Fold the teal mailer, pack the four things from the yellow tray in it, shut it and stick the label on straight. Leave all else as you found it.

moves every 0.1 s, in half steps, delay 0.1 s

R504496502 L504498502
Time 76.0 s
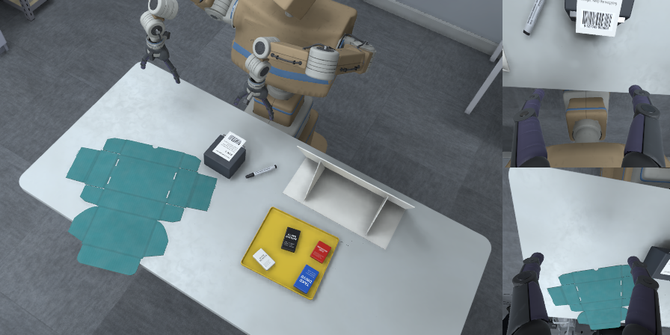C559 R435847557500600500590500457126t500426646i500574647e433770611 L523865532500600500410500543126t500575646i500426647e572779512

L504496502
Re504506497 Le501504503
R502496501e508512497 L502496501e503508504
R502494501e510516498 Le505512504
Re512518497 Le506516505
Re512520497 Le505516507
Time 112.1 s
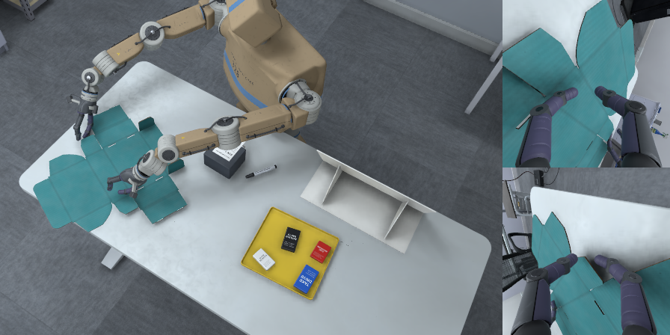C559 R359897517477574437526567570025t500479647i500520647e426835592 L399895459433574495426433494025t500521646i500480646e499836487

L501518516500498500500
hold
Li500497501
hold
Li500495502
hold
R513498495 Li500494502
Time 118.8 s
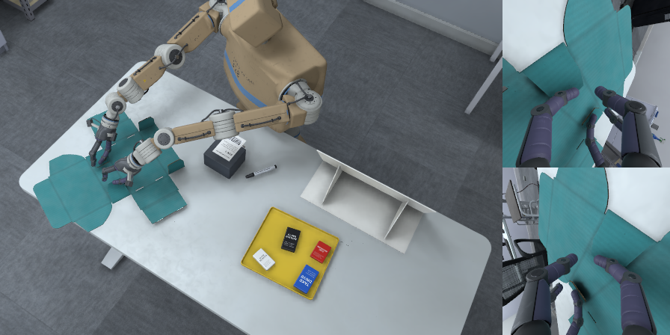C559 R379894487468574441535568565024t500479647i500519646e444839572 L395893467434574492426433491024t500521646i500481646e497838493

Le502502492
R504504515i500525503 L510498498i500496501
R491492527503496499500 L516484481500502500500i500494502e502496487
R479476543503494499500 L527470462500506500500
R470462557502492501500i500519502e465466527 L540458453500508500500i500495501e511468459
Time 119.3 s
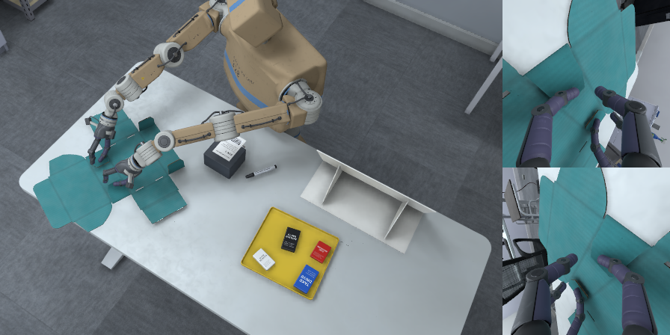C559 R377892491469574441534567566038t500479647i500533649e441835574 L397892463434574493426433492025t500521646i500480647e498834489

R470450563500490500500i500509501e455458543 L546448451500510500500e516470457
R470444568500490500500i500499500e448454557 L554450448500510500500i500499500e518474458
R478446556503488504500i500484498e461462548 L545450457496512500500i500502500e517472464
R495470538509482509500i500480497e486480520 L536472482487518494500
R509488518513478515500i500483497e504494497 L522486504479522492500
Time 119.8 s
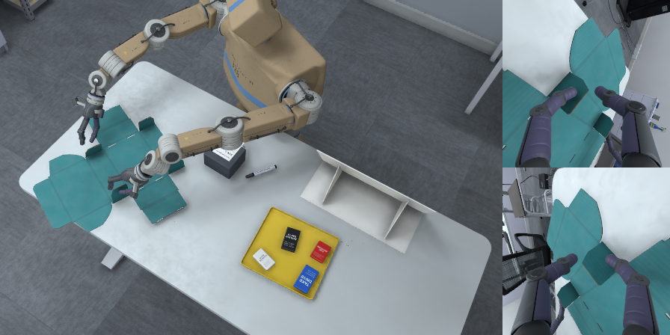C559 R369881504474575439524566571035t500479647i500530648e431825585 L405881451434575498425434503026t500521646i500479647e502826479

R515494510515478519500i500490498 L515494514478524491500e493496514
R517494506515478519500 L514492513477524493500e490498520
R516494508515476519500 L514494513477524493500e493498514
R514492507515476519500 L514494511478522494500e499494502
R516494508515476519500 L514494511477522493500e501492498
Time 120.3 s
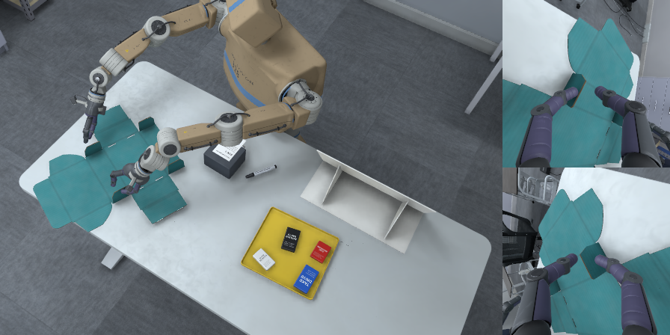C559 R371880505473578444499558581026t500479647i500521646e432822585 L407880453438578496425442531025t500521646i500480647e502825481

R516494508515476519500 L514494511477522493500e499492497
R514494509515478519500 L514494511478524491500e499490502
R514494507514478518500 L514496511479524492500e499492502
R514494507514478518500 L514494511478522494500e500494500
R514494507515476520500 L515494510477522493500
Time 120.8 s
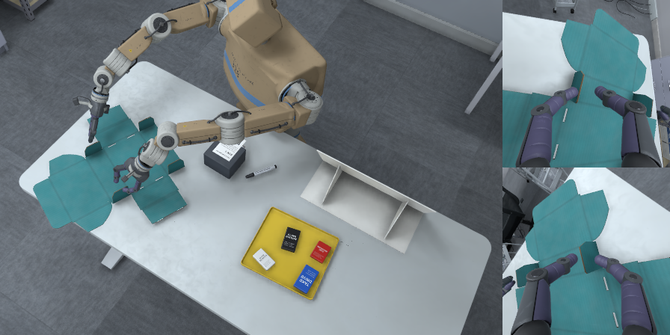C559 R374879506471581450470542585025t500479647i500521646e433817585 L409879456442581492432457559025t500521646i500480647e503820479

R514494507515476520500e506502492 L513494511477524493500
R513494506515476519500 L513494511477524493500
R513494506515478519500 L513494511477524493500
R514494507515476519500 L513494511477524493500
R514494507514478518500 L513494511477522493500
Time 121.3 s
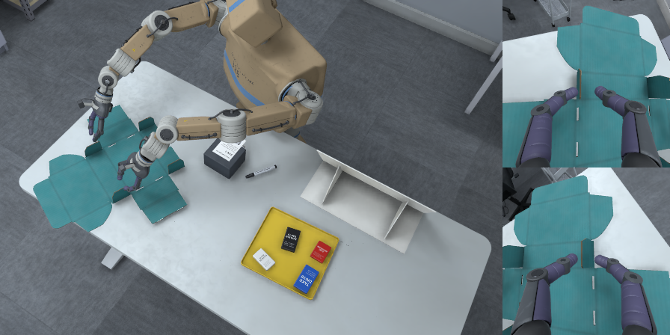C559 R376878507467582454445523580025t500479647i500521646e434814585 L411878458445582486445477580025t500521646i500480647e504816479

R513494506513480515500e503504493 L511496510481518493500
R509494504507488508500 L508496506491510496500
hold
hold
hold
hold
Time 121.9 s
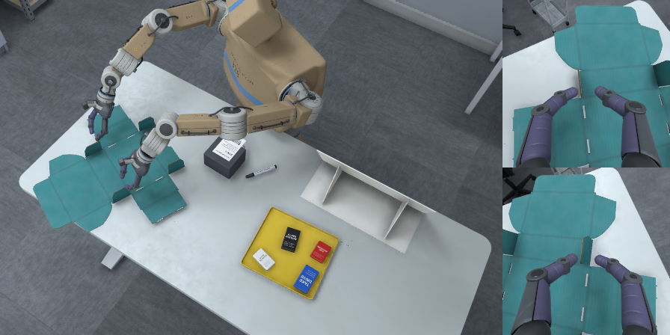C559 R378877507466583456437514576025t500479647i500521646e434813585 L411878459446583484452486586025t500521646i500480647e504815479

R505498504
R506498505 L507498503
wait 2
R503498504 L506498501
hold
R505504503t500502499i500499500 L506504501t500498499i500504499
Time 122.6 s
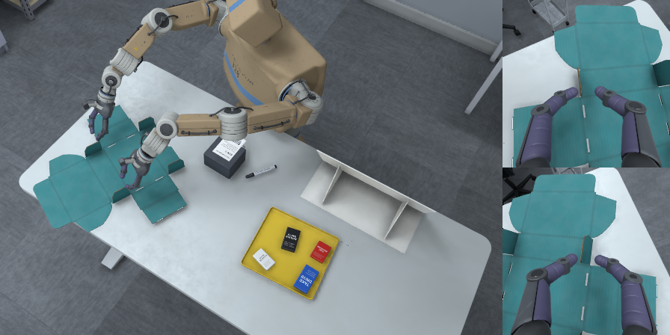C559 R378878507466583456437514576025t500479647i500521646e434813585 L412878459446583484452485586025t500521646i500480647e505815479

R508522497t500510497i500488497 L507520499t500491497i500514495
R510536494t500506500i500495500 L507536499t500495500i500506500
R511540492i500496501 L508538497t500497501i500504501
R512530494t500502501i500498501 L507530499t500498502i500501502
R509516500t500504500i500496500 Lt500496500i500504500
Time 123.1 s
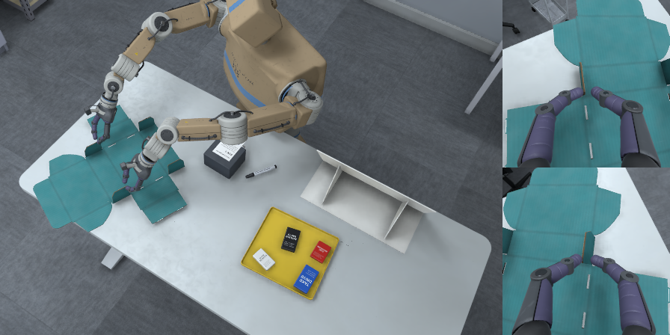C559 R379884506466583456437514576013t500485646i500515646e434817584 L412884458446583484452486586012t500516646i500487646e505818477

R505500503499500502500t500505500i500495500 L506500501t500495500i500505500
Rt500505500i500496500 Lt500494500i500505500
R503496504t500505500i500496500 Lt500495500i500505500
Rt500505500i500495500 Lt500495500i500505500
R503500504t500502499i500496499 L504500502t500494497i500511495
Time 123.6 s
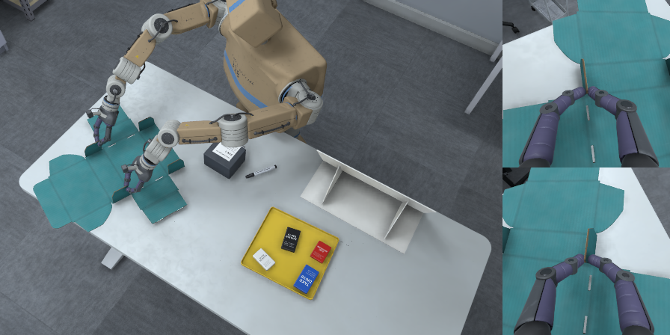C559 R380886505465583456437514576002t500492646i500510647e434818584 L413886458446583484452485586001t500509647i500492647e505819476

R503504504t500511494i500483491 L504504502t500485492i500523487
R504510506498500504500t500519488i500471482 L505510503496502505500t500477486i500534477
R507510508490500515500t500523486i500468479 L510510507488502516500t500477486
R514510513483500525500 L515510510482500524500t500477486
R518510518480500528500i500470481 L519510516482500529500
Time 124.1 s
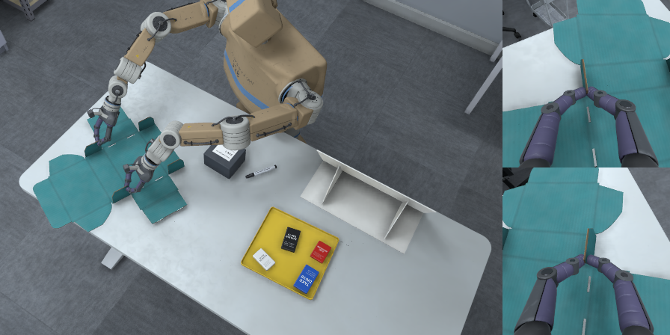C559 R380887505461579453436513576000t500493645i500507645e431817587 L413887458442579481453487587000t500507645i500494646e508819471

R520510518481500526500 L520510518483500527500
R521510521483500525500 L522512519483500525500t500478487
R522512524488500516500 L525512521487502518500
R523512527496500505500 L527512522496502505500
R523512527505500494500 L525512521506502492500
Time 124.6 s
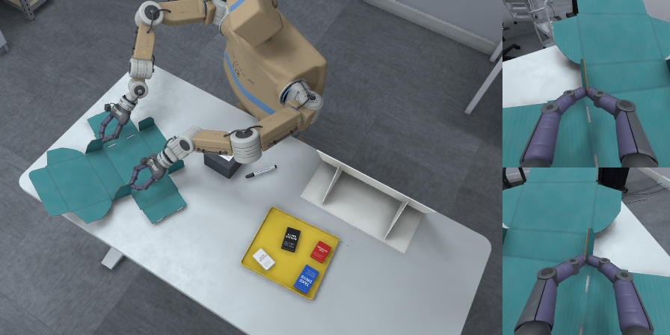C559 R384888510444559442434510574000t500494645i500507645e424817600 L418888462425558469456490589000t500507645i500494646e516821461

R523514522513498482500 L524512520513500482500
R523518522517498473500 L525516521517500475500
R524522520521500470500 L524520520520502472500
R523526518521500470500 L523524518521502470500
R520528514520500472500 L520526514518500471500
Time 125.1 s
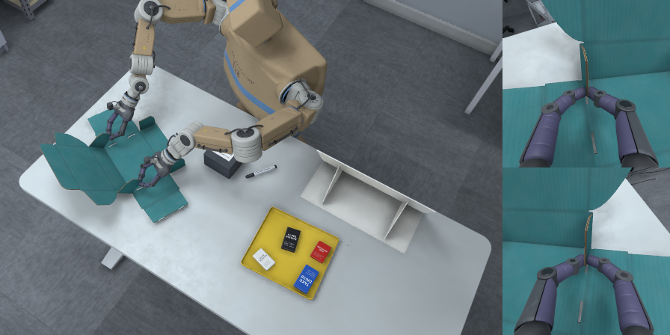C559 R390892515456574450435513575000t500494645i500507645e425815600 L424892466437574478454487588000t500507645i500494646e515819463

R516528512519500474500 L516528512517500473500
R512526508516500477500 L511526510516500477500
R508522506513500482500 L508522506513500482500
R506516505508500488500 L506516505511500487500
R505510503505500494500t500514493i500481491 L505510503
